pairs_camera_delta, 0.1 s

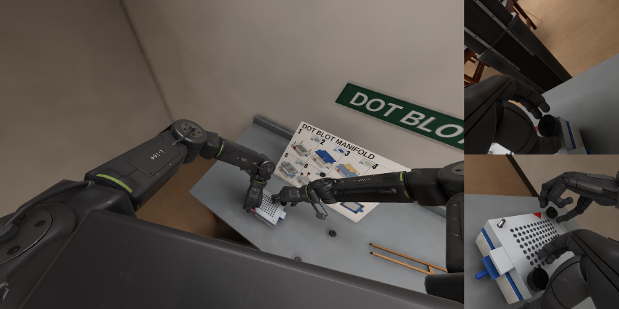R 222 212 674, -3 55 84, -98 -18 9, 66, tips 13 0 105, 20 78 105, 5 78 104, -9 33 56, -18 33 50. L 71 208 669, 0 55 84, 33 -79 52, 32, tips 13 -17 104, 20 -62 105, 5 -61 105, -8 -34 56, -18 -33 50. Base. Camera 750, 0 -55 -83

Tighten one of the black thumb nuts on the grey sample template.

R: position x=+2 y=+6 z=+9 rotation rx=-0.4 ry=+1.5 rz=-0.9 grip=+1 thumb thumb_x=+0 thumb_y=+1 thumb_z=+0 index index_x=+0 index_y=+0 index_z=+0 middle middle_x=+1 middle_y=+1 middle_z=+1 ring ring_x=+0 ring_y=+0 ring_z=+0 little little_x=+0 little_y=+0 little_z=+0 | L: position x=+0 y=-1 z=+1 rotation rx=-0.5 ry=-1.7 rz=-2.5 grip=-2 thumb thumb_x=+0 thumb_y=-2 thumb_z=+0 index index_x=+0 index_y=+2 index_z=+0 middle middle_x=+0 middle_y=+1 middle_z=+0 ring ring_x=+0 ring_y=+0 ring_z=+0 little little_x=+0 little_y=+0 little_z=+0 | base forward=+0 left=+0 turn_left=+0.0
